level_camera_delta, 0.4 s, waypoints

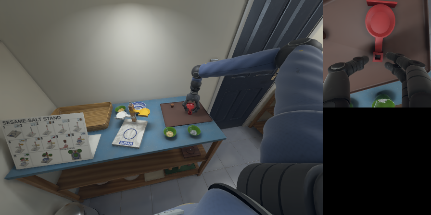R 259 649 738, 0 100 0, 97 0 -24, 44, tips 0 -34 177, 15 33 178, -15 32 178. Base. Head -22 40. Camera 702, 0 64 76, 100 0 0

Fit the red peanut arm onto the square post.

R502524498500499501501t500500500i500499500m500500500 B500500500
